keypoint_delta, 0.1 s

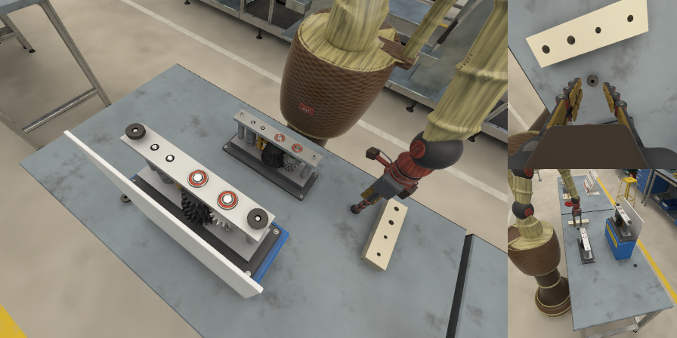R 381 609 261, 0 100 0, -78 0 -63, 46. Base. Camera 675, 7 86 51, 100 -8 0

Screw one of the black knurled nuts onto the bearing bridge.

R500504499 B500500500
